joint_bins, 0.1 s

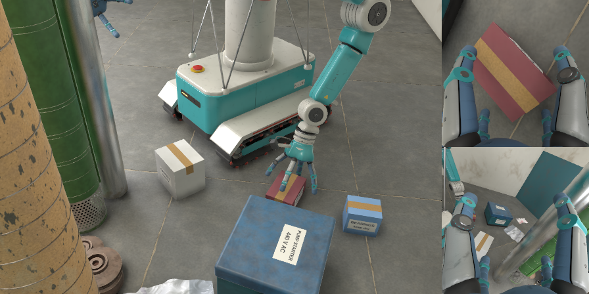R joints 24 26 -4 107 108 -76 26, 422 -121 460, -3 100 -7, 97 1 -24, 126, tips 0 -73 123, 72 0 123, 0 72 123, -72 0 123. L joints -16 16 -9 78 -21 -16 147, 151 389 48, 38 14 -91, 38 -92 2, 126, tips 0 72 123, 73 0 123, 0 -73 123, -73 0 123. Torso joints 26. Camera 824 950 840, -47 -63 -61, -80 60 0

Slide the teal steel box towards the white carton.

128 128 128 128 128 128 128 255 128 128 128 128 128 128 128 128 128 128 128 128 119 132 126 144 132 121 126 255 128 128 128 128 128 128 128 128 128 128 128 128 128
